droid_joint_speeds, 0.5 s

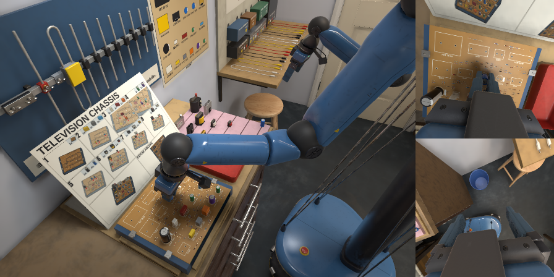R joints -10 -3 122 -3 -102 9, 455 -160 117, 30 0 -96, 0 -100 0, 94. L joints 50 22 81 9 -91 -37, 449 604 76, 26 6 -96, 21 -98 0, 15. Torso joints 811. Base. Camera 64 842 707, 49 -53 -69, -76 -64 -4

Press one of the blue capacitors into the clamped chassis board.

[0.00, 0.00, 0.00, 0.00, 0.00, 0.00, 0.00, 0.00, 0.00, -0.04, 0.00, 0.04, -0.01, 1.00, -0.001, 0.000, 0.000, 0.000]
